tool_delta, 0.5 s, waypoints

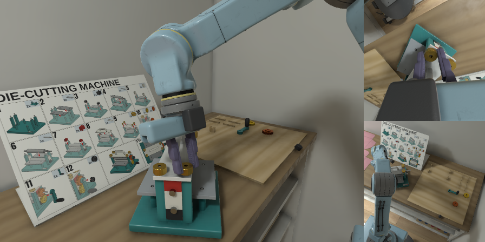R 11 187 330, 16 96 -23, -81 0 -58, 24. Base. Camera 336, -1 32 95, 100 3 0

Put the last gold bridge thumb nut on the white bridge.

R500500500500500500515 B500500500
